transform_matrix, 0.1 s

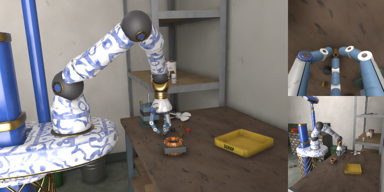R 435 70 24, 0 -1 -100, -32 95 -1, 17, tips 0 -17 146, 14 7 145, -15 8 146. Base. Camera 117 -959 420, 22 95 -21, 97 -24 -5
matrix: -0.949 -0.317 0.000 0.435 -0.317 0.949 -0.010 0.070 0.003 -0.010 -1.000 0.024; gripper: 0.017; thumb: 0.000 -0.017 0.146; index: 0.014 0.007 0.145; middle: -0.015 0.008 0.146
base: 0.000 0.000 0.000

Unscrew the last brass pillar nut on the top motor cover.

matrix: -0.950 -0.313 0.000 0.434 -0.313 0.950 -0.010 0.070 0.003 -0.010 -1.000 0.052; gripper: 0.023; thumb: 0.000 -0.019 0.146; index: 0.017 0.009 0.147; middle: -0.018 0.009 0.146
